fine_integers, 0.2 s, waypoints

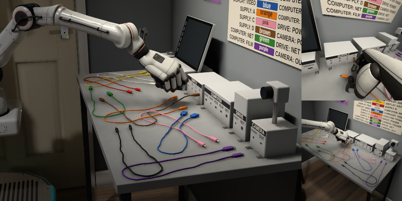R 797 -357 847, 28 31 -91, 74 -67 0, 7, tips 24 46 155, 25 87 156, 9 62 105, -14 57 94, -31 55 84. Base. Camera 326 -1906 1327, 23 92 -31, 97 -24 -1
79661,-35722,84731,-26571,-11835,-5775,744,2403,4576,15501,2496,8743,15617,922,6159,10503,-1390,5704,9391,-3056,5521,8448,0,0,0

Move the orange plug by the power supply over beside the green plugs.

80860,-34848,82777,-26104,-12578,-5577,724,2411,4580,15493,2484,8654,15688,885,6129,10487,-1401,5736,9324,-3038,5579,8419,5,-11,0
